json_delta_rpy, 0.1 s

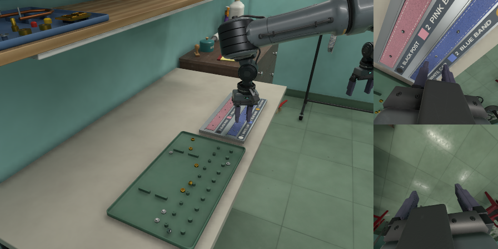R 527 -268 46, 0 0 -100, 0 -100 0, 94. L 412 389 49, 0 0 -100, -19 -98 0, 35. Base. Camera -502 835 627, 83 -19 -52, -23 -97 -1

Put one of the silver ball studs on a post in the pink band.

{"left": {"position": {"x": -11.1, "y": 7.9, "z": 0.0}, "rotation": {"roll": 0.0, "pitch": 0.0, "yaw": 4.0}}}
